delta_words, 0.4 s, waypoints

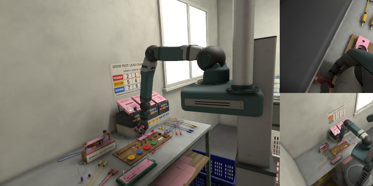R -63 495 1043, -64 75 -18, 59 62 51, 0, tips 18 36 106, 19 56 107, 6 46 63. Camera 527, -2 18 98, 99 10 0

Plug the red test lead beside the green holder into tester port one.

R left 7 down 2 away 6 tipaway 2 tipleft 2t504518488i504483489m500500500
